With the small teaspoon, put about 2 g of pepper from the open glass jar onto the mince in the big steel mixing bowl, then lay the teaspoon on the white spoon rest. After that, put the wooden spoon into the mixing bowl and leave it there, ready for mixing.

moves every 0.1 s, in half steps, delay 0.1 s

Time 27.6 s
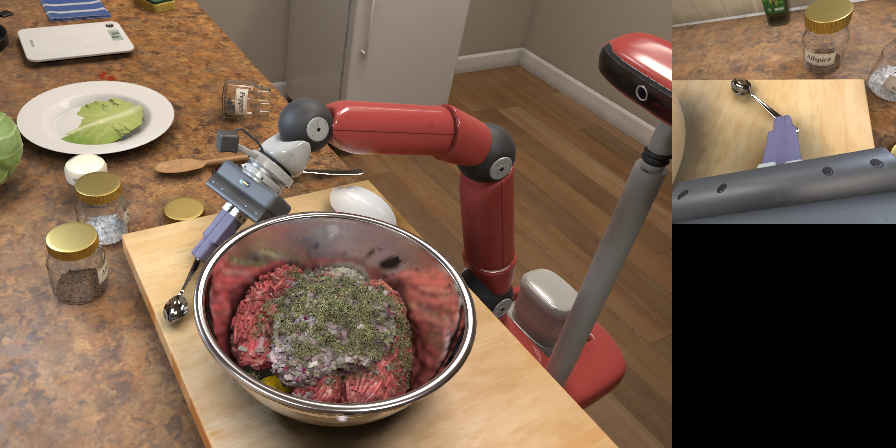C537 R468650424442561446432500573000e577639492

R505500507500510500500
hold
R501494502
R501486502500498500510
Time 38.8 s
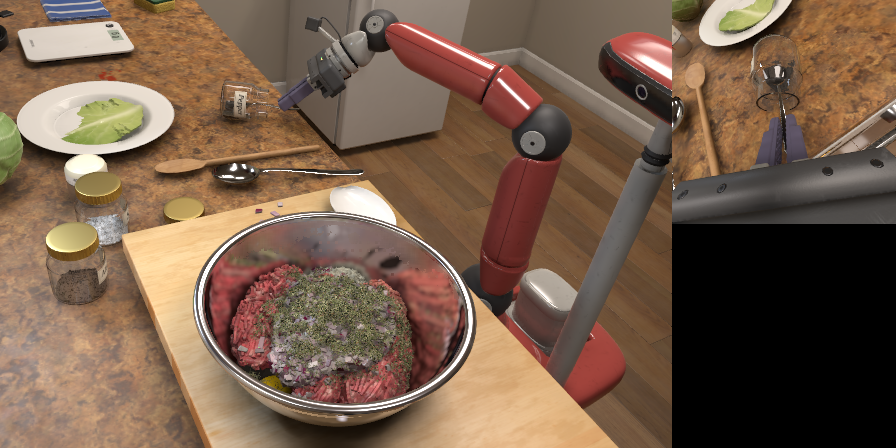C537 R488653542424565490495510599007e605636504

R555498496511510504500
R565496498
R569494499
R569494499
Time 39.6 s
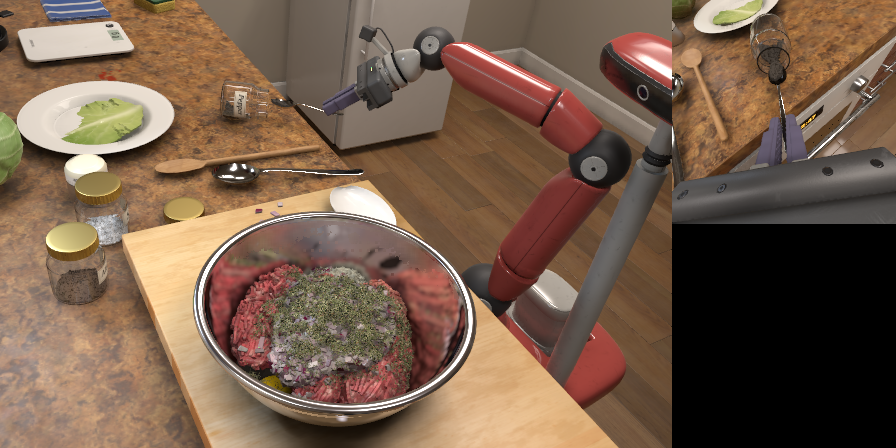C537 R509652541421561502504501600007e626640495

hold
R500500500
hold
R499498498
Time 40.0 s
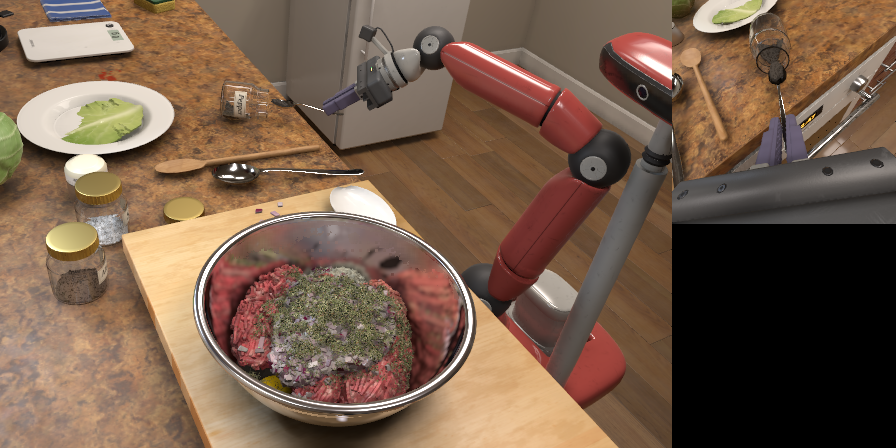C537 R509652541421561502504501600007e626640495

R498492496
R498482490502498499500
R499470483502494499500
R497458473500492500500
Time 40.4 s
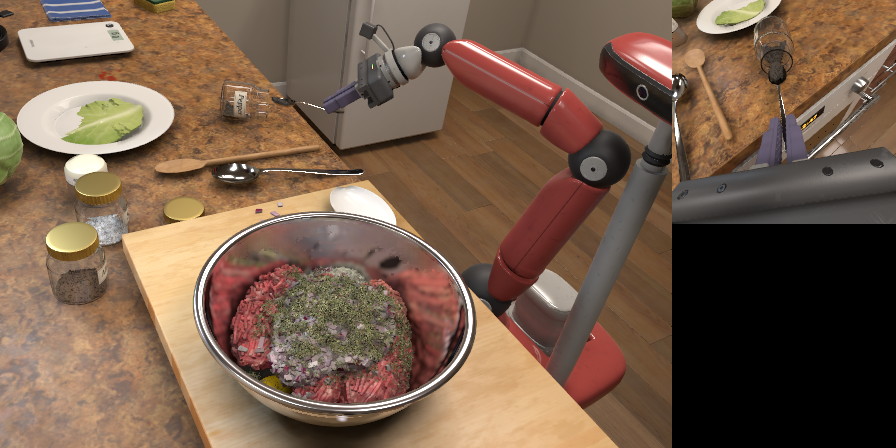C537 R509650539421562502503500600007e626640495

R496448460500488500500
R492446445500484500500
R485450430500480500500
R481456421500476500500
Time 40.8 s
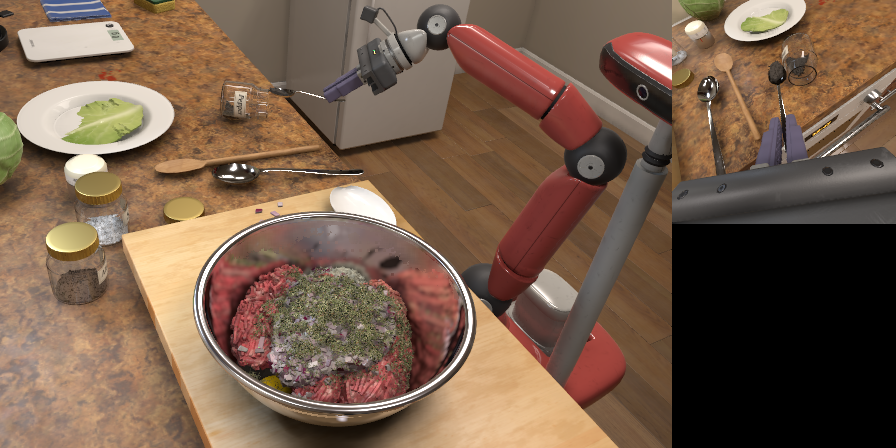C537 R508639530421562495493500600007e624640496

R481460415500474500500
R480464413498474501500
R482466412498474501500
R484468413500474500500
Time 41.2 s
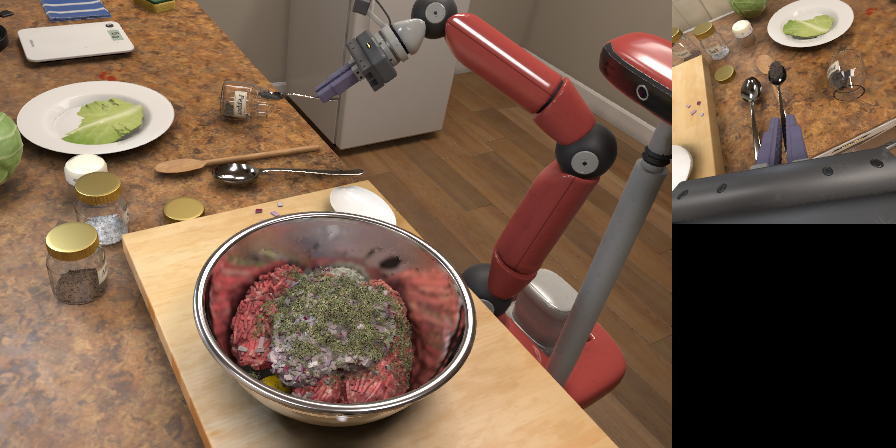C537 R504631512424562481476500597007e621638498

R489470409500474500500
R493476407498474501500
R499480407498474501500
R504484407500474500500
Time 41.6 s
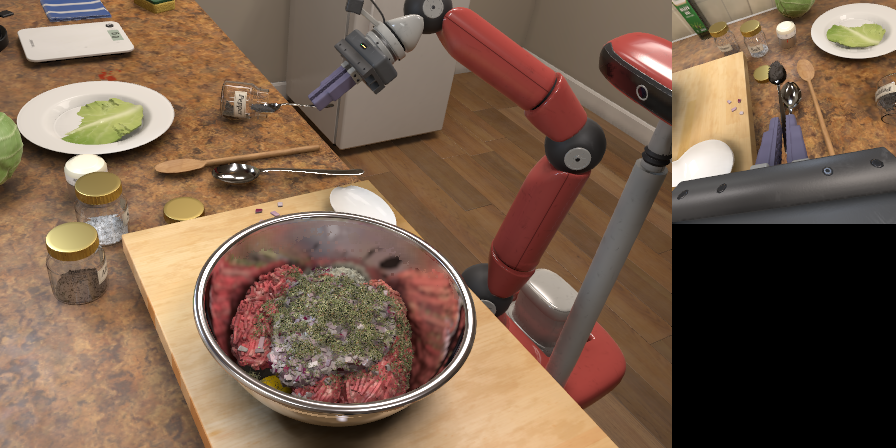C537 R503626493429562467458500591007e616637500

R510486406500474500500
R512490406500474500500
R513490408498474501500
R514492407498474501500
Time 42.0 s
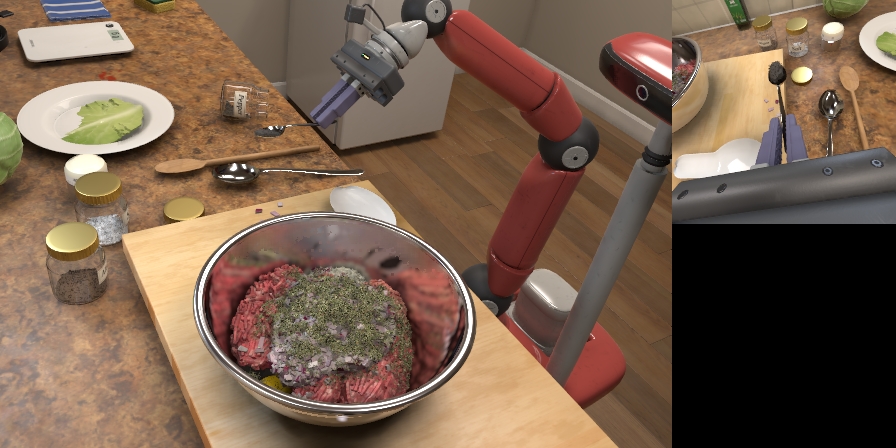C537 R504623473436562455442499582007e613637501

R514492407498474501500
R515492409500476500500
R519492411500476500500
R524494418500476500500
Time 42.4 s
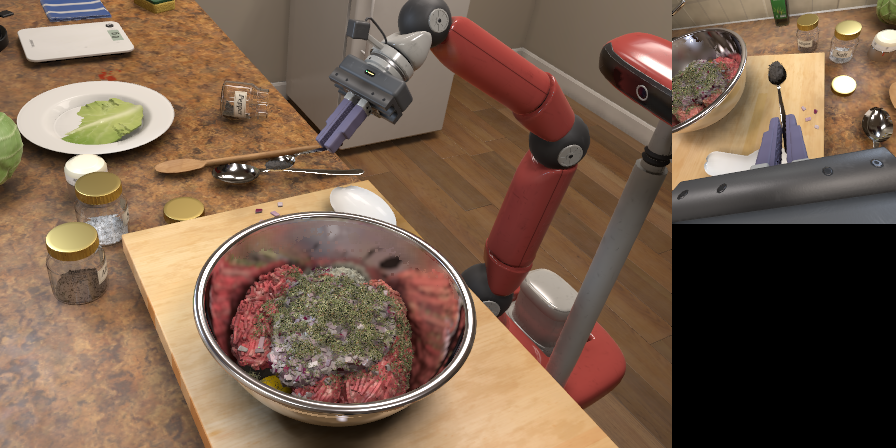C537 R508621453445562444429499570007e609636502

R526494424498478501500
R528496429498480501500
R532496432498482501500
R532498434500482500500
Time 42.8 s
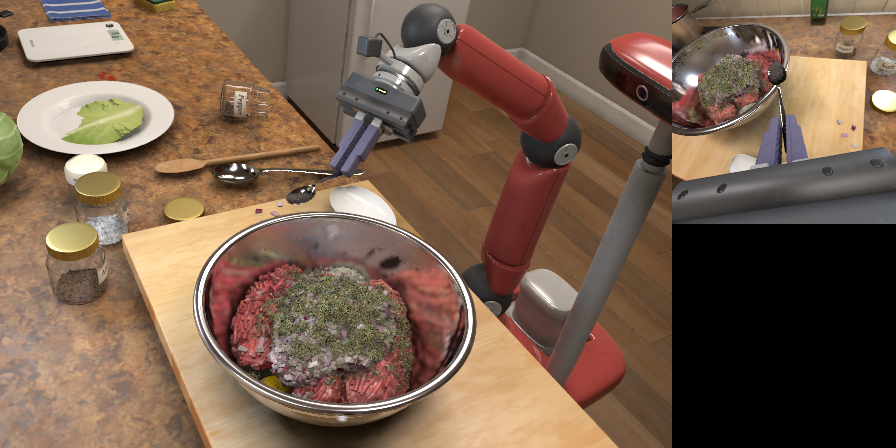C537 R513621437454562436419499558007e605636501

R535498435500482500500
R536500437500482500500
R536500437498482501500
R534498442498482501500
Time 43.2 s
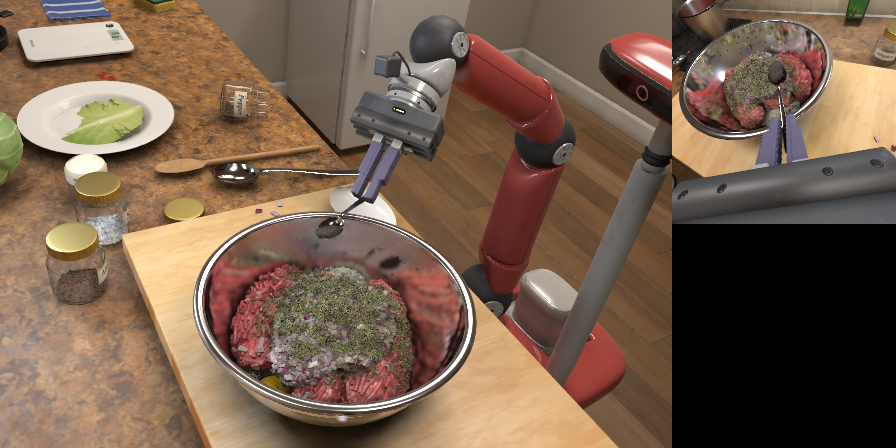C537 R519621425461562432413499549007e603636501

R530498452499486498500
R522498465499490498500
R515498478500492500500
R509498490
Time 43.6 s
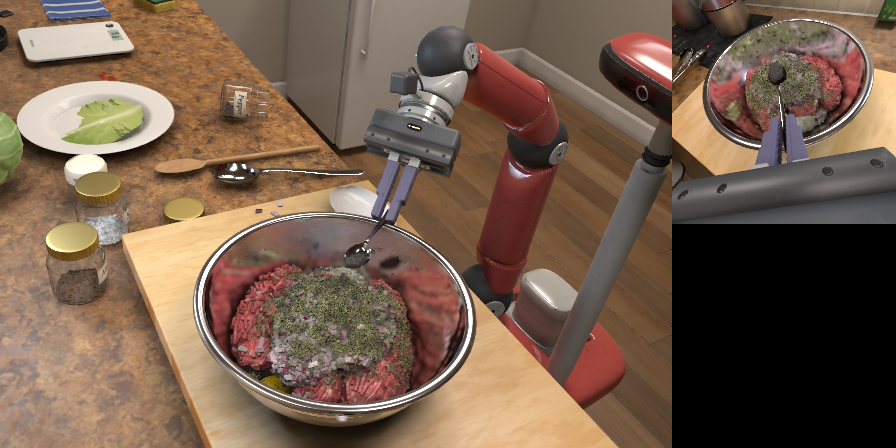C537 R526621413469562428408500539007e599636500

hold
hold
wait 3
R502498506
hold
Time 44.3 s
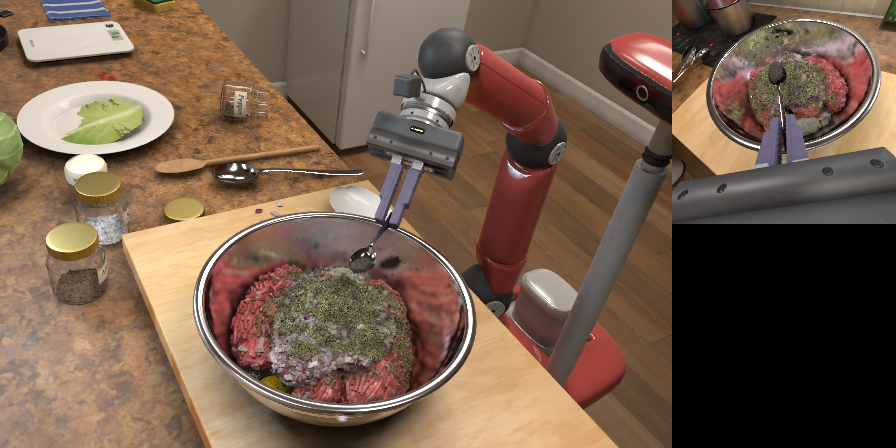C537 R526621412470562427407499538007e598636499

hold
hold
R499498503504500509500
R499496503511500519500
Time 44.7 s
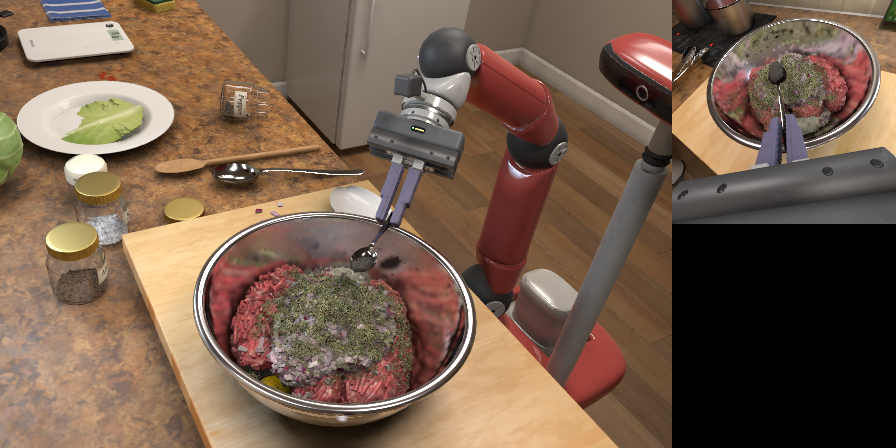C537 R526621413470562427407499538007e599636500

R501494502518498536500
R500494504525498548500
R500494504530498555500
R500492504532498558500
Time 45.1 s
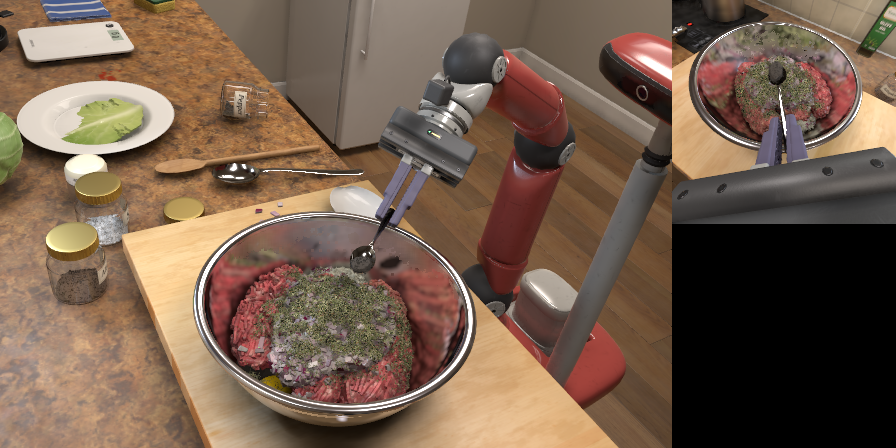C537 R526620413456562435410474535007e602636500

R499490503533494557500e542504497
R501490502534492555500
R496492502537492551500
R499490503537490551500
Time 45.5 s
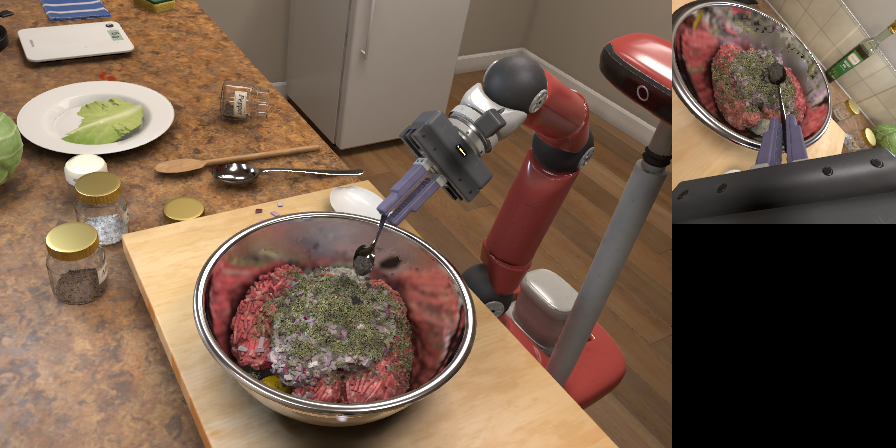C537 R526619413433552448431430518007e610637499

R498490501540490552500
R498490501540488552500
R497490499537486551500
R498490501535484550500
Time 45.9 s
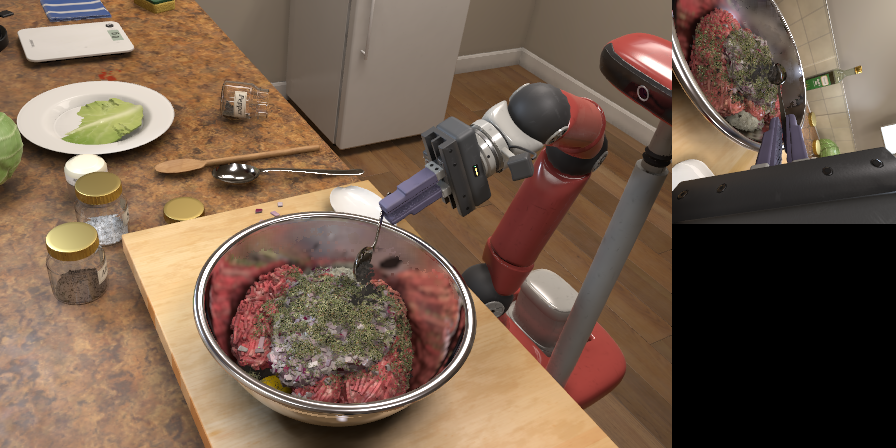C537 R525617412419539455462408490007e616637500

R498490501535482550500
R498492501535482546500
R500494500527486536500
R500496500517490525500
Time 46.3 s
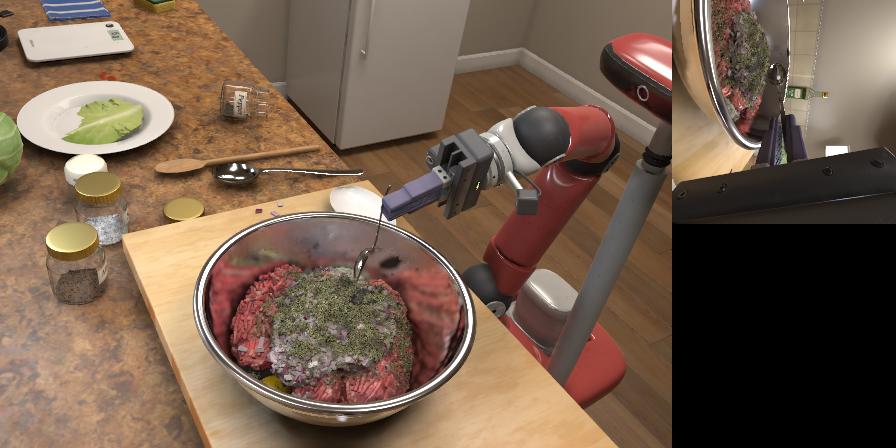C537 R525615412415521452497407464007e623639502

R498496501509494511500
R499498503503498503500
hold
hold
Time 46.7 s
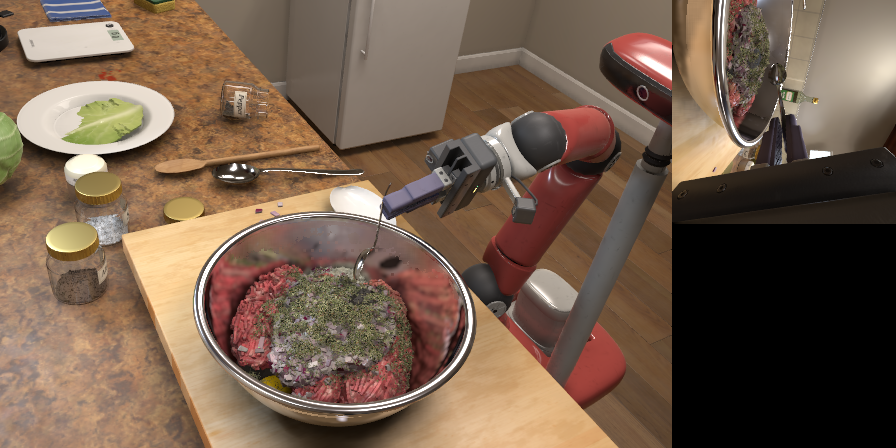C537 R525615412415517450506409458007e624639504

hold
hold
hold
R498498501
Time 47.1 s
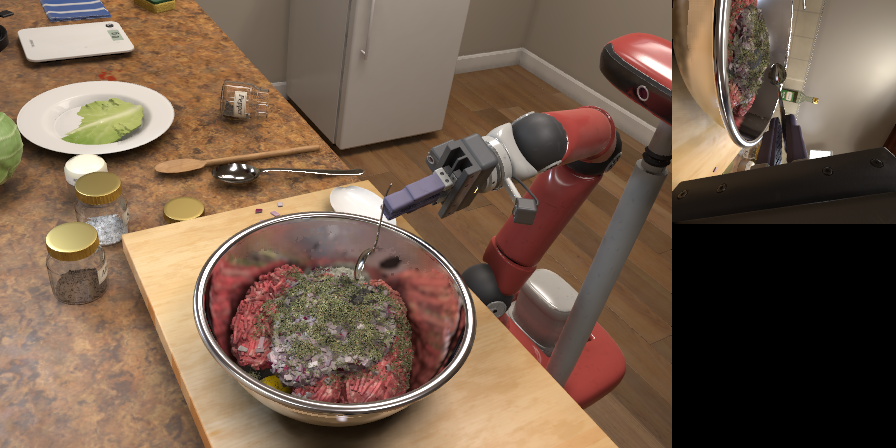C537 R525615412415517450506409458007e625639504

R496500502
R496500502
hold
hold
R501500508493502494500
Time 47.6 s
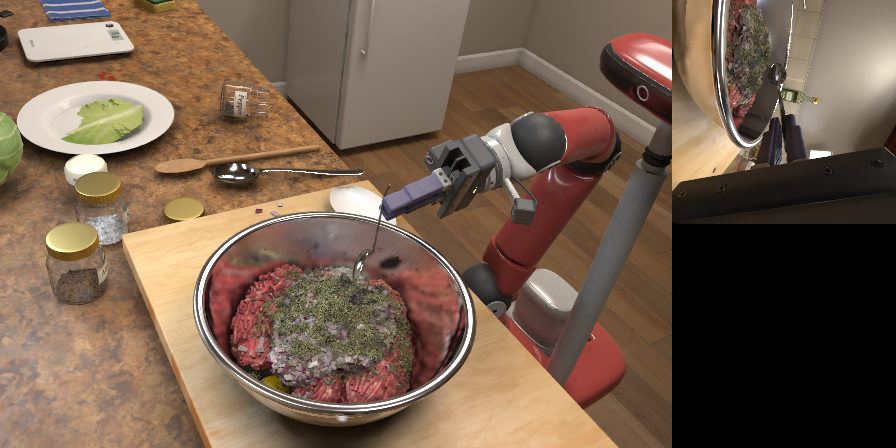C537 R525615412415518450506409458007e624639503

R504502515487506486500
R508502529477510473500
R509504537469514463500
R512504543462516457500
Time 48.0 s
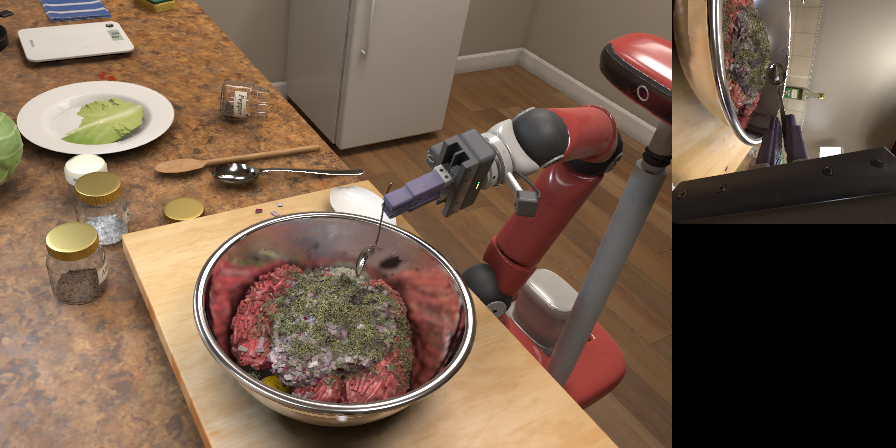C537 R526615413415520452498407464007e625640504

R512506543461518456500
R513506545461518454500
R513506545461518454500
R514506544462518453500
